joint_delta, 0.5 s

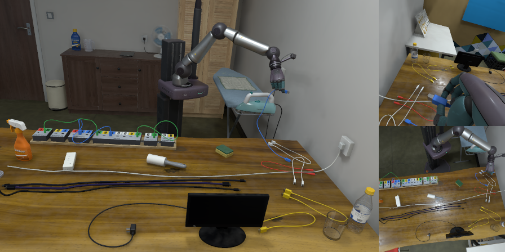R joints -37 39 -8 64 -36 54 100, 683 278 1162, 28 24 -93, 70 -72 3, 3, tips 18 33 107, 18 58 109, 7 46 62, -10 43 56, -22 42 51. Torso joints 736. Base. Camera 1684 -979 1647, -75 49 -43, 52 85 7

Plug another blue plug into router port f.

R560418519373551695276497t501511494i502488493m500500499r499501499l501500500 B500500500
